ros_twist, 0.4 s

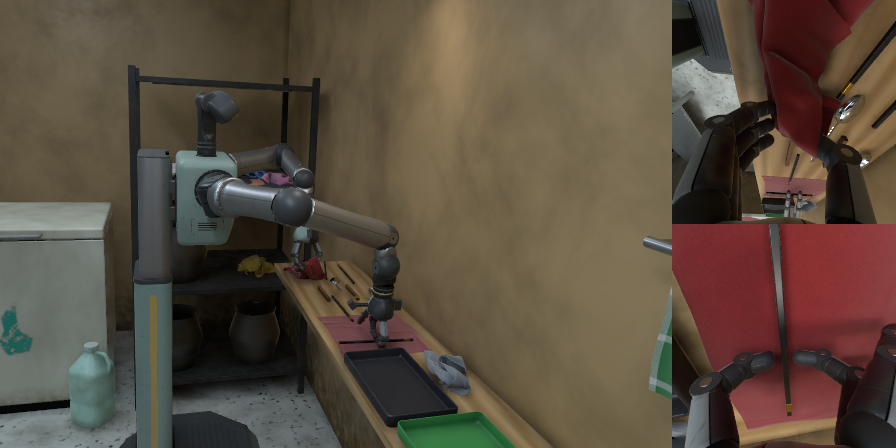R 492 -508 3, 0 9 -100, 6 99 9, 18, tips 0 -19 128, 23 102 129, 0 17 131, -23 102 129. L 416 24 63, 1 -26 -97, 100 2 0, 20, tips 0 20 145, 23 -18 146, 0 -18 146, -23 -18 147. Base. Camera -91 -1903 691, 29 93 -23, 96 -29 6

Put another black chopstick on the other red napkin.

right_twist: {linear: {x: 0.000, y: 0.000, z: 0.000}, angular: {x: 0.00, y: 0.00, z: 0.00}}
right_gripper: {position: 0.019}
right_thumb: {thumb_x: 0.000, thumb_y: 0.000, thumb_z: 0.000}
right_index: {index_x: 0.000, index_y: 0.000, index_z: 0.000}
right_middle: {middle_x: 0.000, middle_y: 0.000, middle_z: 0.000}
right_ring: {ring_x: 0.000, ring_y: 0.000, ring_z: 0.000}
left_twist: {linear: {x: -0.001, y: -0.005, z: 0.027}, angular: {x: 0.00, y: 0.00, z: 0.00}}
left_gripper: {position: 0.047}
left_thumb: {thumb_x: 0.000, thumb_y: 0.035, thumb_z: 0.000}
left_index: {index_x: 0.000, index_y: -0.035, index_z: 0.000}
left_middle: {middle_x: 0.000, middle_y: -0.031, middle_z: 0.000}
left_ring: {ring_x: 0.000, ring_y: -0.035, ring_z: 0.000}
cmd_vel: {linear: {x: 0.000, y: 0.000}, angular: {z: 0.000}}
